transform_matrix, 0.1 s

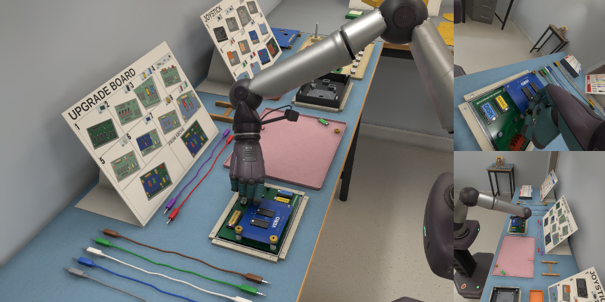R 524 146 31, 0 0 -100, -39 92 0, 3, tips 18 33 106, 18 59 108, 7 44 67, -10 40 59, -21 40 54. Base. Camera 275 859 693, 33 -75 -57, -92 -39 -3
matrix: -0.921 -0.390 -0.005 0.524 -0.390 0.921 -0.001 0.146 0.005 0.001 -1.000 0.031; gripper: 0.003; thumb: 0.018 0.033 0.106; index: 0.018 0.059 0.108; middle: 0.007 0.044 0.067; ring: -0.010 0.040 0.059; little: -0.021 0.040 0.054
base: 0.000 0.000 0.000

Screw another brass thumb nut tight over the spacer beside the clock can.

matrix: -0.991 0.131 -0.005 0.523 0.131 0.991 -0.008 0.144 0.004 -0.008 -1.000 0.030; gripper: 0.000; thumb: 0.018 0.038 0.103; index: 0.019 0.051 0.104; middle: 0.007 0.044 0.065; ring: -0.010 0.041 0.057; little: -0.021 0.041 0.053
